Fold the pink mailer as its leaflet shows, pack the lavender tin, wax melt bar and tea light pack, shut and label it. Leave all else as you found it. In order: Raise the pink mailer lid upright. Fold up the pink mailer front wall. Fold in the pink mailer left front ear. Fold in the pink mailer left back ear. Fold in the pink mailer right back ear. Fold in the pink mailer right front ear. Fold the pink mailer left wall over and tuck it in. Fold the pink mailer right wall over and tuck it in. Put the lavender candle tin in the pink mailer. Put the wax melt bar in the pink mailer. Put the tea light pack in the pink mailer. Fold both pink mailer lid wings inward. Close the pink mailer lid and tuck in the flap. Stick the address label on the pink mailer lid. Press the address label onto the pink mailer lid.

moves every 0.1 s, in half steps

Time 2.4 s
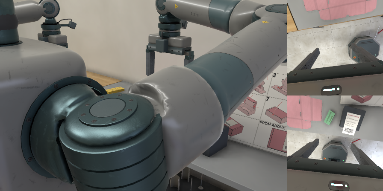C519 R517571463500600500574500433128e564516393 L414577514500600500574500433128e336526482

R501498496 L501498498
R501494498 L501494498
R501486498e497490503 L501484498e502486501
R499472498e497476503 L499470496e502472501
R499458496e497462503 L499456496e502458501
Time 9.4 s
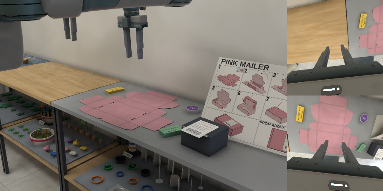C519 R488562551507600501575495434054e520494472 L402555629499600507575505434044e325472596

R553578464501500496500 L580588438504500499500
R555578465501500496491 L580590438504500499492
R554578467501500496500 L580590438
R552578466501500496491 L578590438504500499493
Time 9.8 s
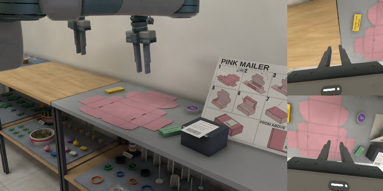C519 R499578545510600501575494434036e525502465 L418573617499599510575507435029e339477598

R553578464502500494500 L578588438e597540502
R553578464502500494491 L578588438505500497492e602540498
R553578464 L578588438
R552578466501500496492 L580588438504500499494
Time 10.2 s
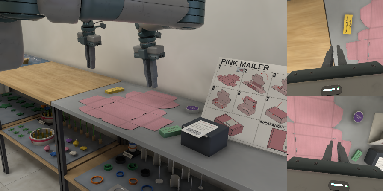C519 R509593539512599502575492434018e527509459 L432590607500599512576508435014e356484598

R552578466501502496500 L578590440504500499500
R554578467502500494490 L580590440504500499493
R554578467 L578588440504500499500e603562471
R548574467501500496500e502536478 L575582443e601560469
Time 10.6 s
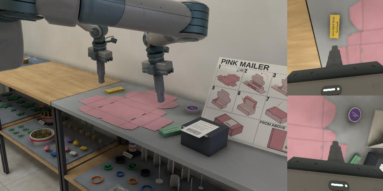C519 R518607533515599502574490434000e529516453 L446606597499599515576510435000e374495595

R533548478e501518488 L552556460502500499500
R516522488e499508498 L524528479
hold
hold
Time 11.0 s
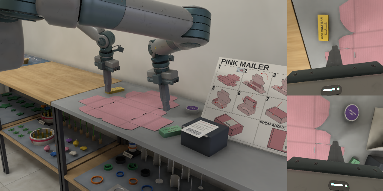C519 R523614531515599502574490434000e529518450 L453614591499599516576511436000e383500591

hold
hold
hold
R499498498 L499496498
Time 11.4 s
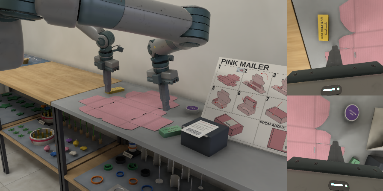C519 R523614531516599502574490434000e529518450 L453614591500599516576510436000e383500591

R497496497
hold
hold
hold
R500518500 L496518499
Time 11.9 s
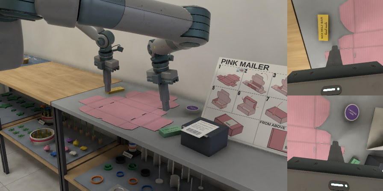C519 R522614530516599502574490434000e529518450 L453614591500599516576510436000e383500591

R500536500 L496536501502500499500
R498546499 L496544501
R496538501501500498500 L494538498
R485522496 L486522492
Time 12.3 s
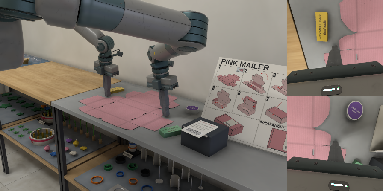C519 R523620531516599502574490433000e528522451 L453620592500599516576511436000e383504591

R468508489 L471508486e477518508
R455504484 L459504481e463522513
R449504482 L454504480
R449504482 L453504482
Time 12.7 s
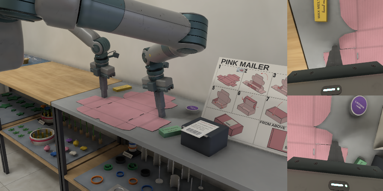C519 R517621529517598503574489433000e528523451 L448621589501599517576510436000e378506593

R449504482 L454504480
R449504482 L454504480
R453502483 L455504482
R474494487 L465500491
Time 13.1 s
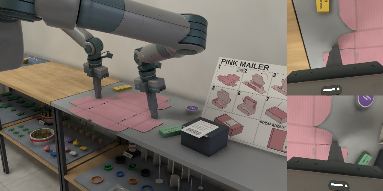C519 R509621526517598503574489433000e528524451 L441621586502598517576510436000e372506595

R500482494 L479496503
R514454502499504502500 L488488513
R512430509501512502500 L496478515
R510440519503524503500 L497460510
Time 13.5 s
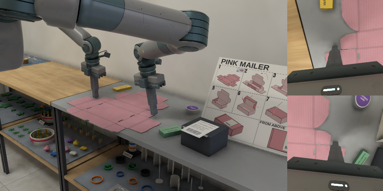C519 R510617526516599502573490433000e529520450 L438620587501599517576510436000e370505596

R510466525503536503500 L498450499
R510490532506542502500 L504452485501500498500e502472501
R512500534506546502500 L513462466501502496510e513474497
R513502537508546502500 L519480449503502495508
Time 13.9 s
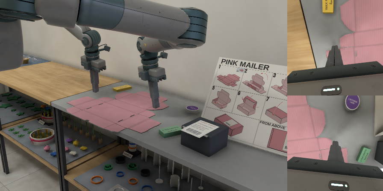C519 R512611532515599501554493416000e528520453 L439612586502599517576510436010e369500596

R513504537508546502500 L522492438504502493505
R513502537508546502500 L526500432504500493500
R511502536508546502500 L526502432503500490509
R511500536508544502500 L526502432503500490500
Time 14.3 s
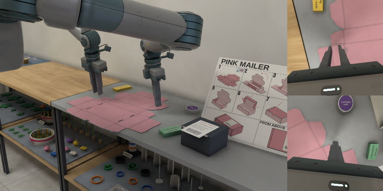C519 R515612539514599501528497404000e525522458 L444611575506598519576508435024e375501594

R511502536508544502500 L524502432504502491509
R511502536508546502500 L525504430504502491500e544514483
R514502535505546503500 L526504430504502491509
R513502537505546503500 L526504430503500490500
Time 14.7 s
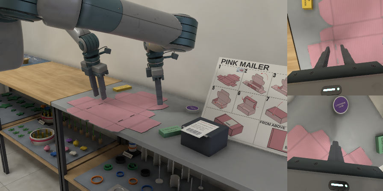C519 R517612545512599501500501400000e522524463 L448612563512597522576505435042e382503592

R513502537508544502500 L526504432502500492509
R511502536508544502500 L524504432504500493500
R511500536508546502500 L524502432504502491509
R511500536508546502500 L524502432504502491500e546524473
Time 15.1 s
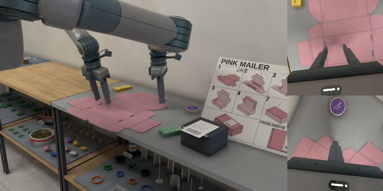C519 R519613552511599502472505404000e519526468 L453613551517596524576503435060e389508588

R511502536508546502500 L523504434503502490509e547520471
R511502536508544502500 L521510442502500492500e543524472
R511502536506546502500 L519516451504500493506
R512502534506546502500 L511522468
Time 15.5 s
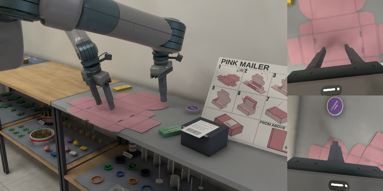C519 R521614558510599503450507414000e514528473 L457614542521594525575501434076e397512583

R511502536506546502500 L505524481
R511500536508544500500 L502524494
R511500536508544500500 L499524498
R511500536508544502500 L498524499
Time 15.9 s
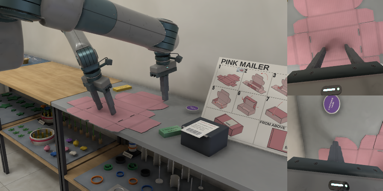C519 R524615565509599504425510434000e509528479 L458619539522594526575501434075e399517581

R512500534506544502500 L498522499
R508500523504530501500 L498520499
R503502511
hold
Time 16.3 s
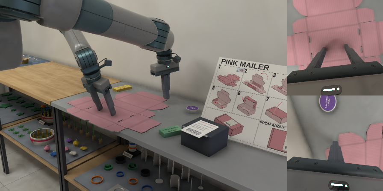C519 R525615570509599504414510451000e504529485 L458620538523594527575500434075e399517581

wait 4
R501498498
hold
R501498498
R501498498
hold
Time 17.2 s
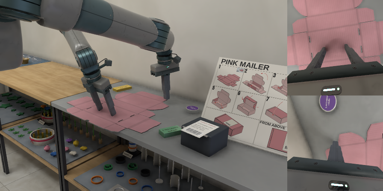C519 R526615570509599505414510451000e504529485 L458620538523594527575500434075e399517581

hold
R501514502 L498528499
R501528504502500501500 L498536499
R501536504
R501532502
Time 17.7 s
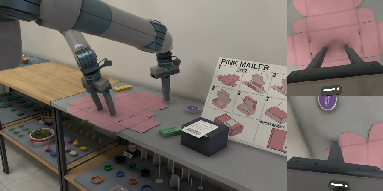C519 R526618571509599505414511451000e502531487 L458620538523593527575500434075e399518581

R497522497
R492510492
R494492490499500502500
R495478488497502503500
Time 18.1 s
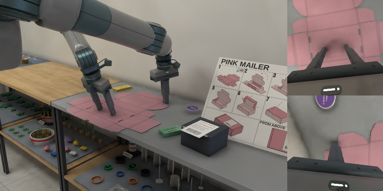C519 R525621570509599506414511451000e502532486 L458620538523594527575500434075e398518581

R495460488494502507500
R491448485493500511500
R486436482490500514500
R482426475490500516500
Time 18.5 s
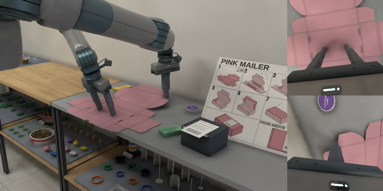C519 R525614570506600504413507452000e505528485 L458620538523594527575500434075e399518581

R474418466490498516500
R464416455490496516500
R453424442487494517500
R452436440487494517500
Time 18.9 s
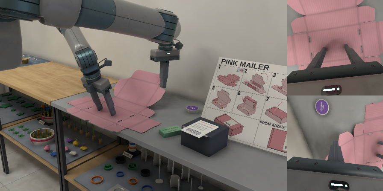C519 R519598563497600499413497450000e511521480 L458620538523594527575500434075e398518581

R480462474491492512500
R516484517494490507500
R539496547497488503500
R521496539498486501500
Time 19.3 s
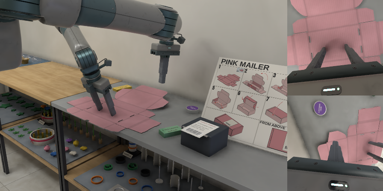C519 R519593563491599495417490446000e509518484 L458620538523593527575500434075e398518581

R495490517500486500540
R487490501501488498540
R492494498501494498540
R498500499500498500521
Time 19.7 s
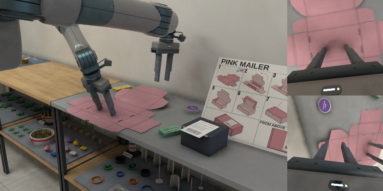C519 R519592565492600494421490440049e507517487 L458620538523593527575500434075e398518581

hold
hold
hold
R501500498
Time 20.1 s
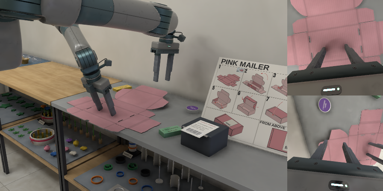C519 R519592566492599494421490440060e506517487 L458620538523594527575500434075e398518581

hold
hold
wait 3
R502502501
R502504501
